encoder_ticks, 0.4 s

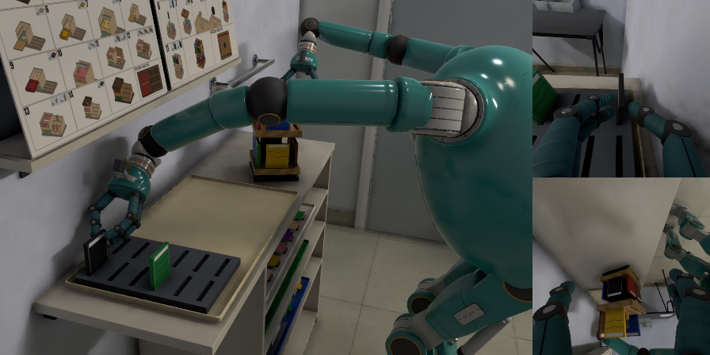R joints 101 59 -55 55 116 -96 -172, 619 -221 173, -14 55 -82, -97 -23 1, 126, tips 0 -75 146, 12 74 147, -12 74 147. L joints 110 60 -124 46 -105 80 30, 593 639 81, -15 82 -55, 98 19 2, 19, tips 0 19 145, 12 -18 147, -12 -18 146. Torso joints 384. Base. Camera -140 1273 611, 46 -79 -40, -86 -51 3
3193,2725,1419,2671,3371,958,92,126,0,-75,146,12,74,147,-12,74,147,3299,2736,641,2576,852,2953,2384,19,0,19,145,12,-18,147,-12,-18,146,384,0,0,2048

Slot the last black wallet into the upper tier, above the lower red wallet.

3193,2725,1419,2670,3371,958,92,126,0,-75,146,12,74,147,-12,74,147,3272,2744,646,2537,852,2920,2358,9,0,14,145,12,-13,147,-12,-14,146,384,0,0,2048
